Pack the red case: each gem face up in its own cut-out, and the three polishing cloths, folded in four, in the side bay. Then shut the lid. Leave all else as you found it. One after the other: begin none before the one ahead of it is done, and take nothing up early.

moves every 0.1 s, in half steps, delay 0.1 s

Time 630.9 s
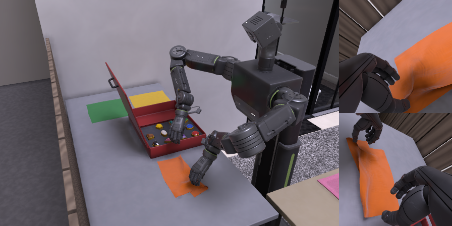C531 R510710537499600499460499408031t513517604i518561605m504561605r489561603l477563592e513635627 L528728486499600500581500559036t513485604i517437605m503437605r490436602l477435592e562643439

L501512502500496500500t500497500i500502500m500502500r500502500l500502500
L500524503500492500500t500496499i500501500m500501500e488512514
L498532504500488500500t501489498i500505500m500503500e481512521
L499534506500486500500t500498500i501500500m500501500e475510531
L499532506498484501500t500493499i500504500m500503500e474506532
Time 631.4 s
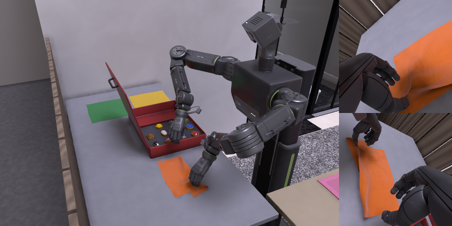C531 R510710537499600500460499408031t513517604i518561605m504561605r489561603l477563592e513636627 L527731487500600500578500562026t513478603i517440605m503439605r490438602l477437592e559644442

L501530504498484501500t499505501i500499500m500499500e475504531
Lm500499500
L501512502
L500506500
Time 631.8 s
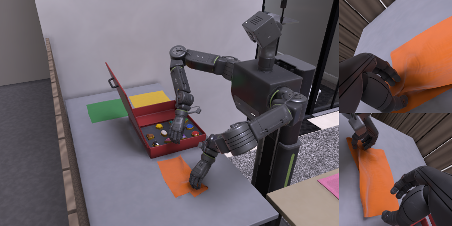C531 R510710537499600500460499408031t513517604i518561605m504561605r489561603l477563592e512635626 L527734488499600499574501568028t513480604i518440605m503439605r490438602l477437592e557645446

L500504500500498500500
hold
hold
L503502500
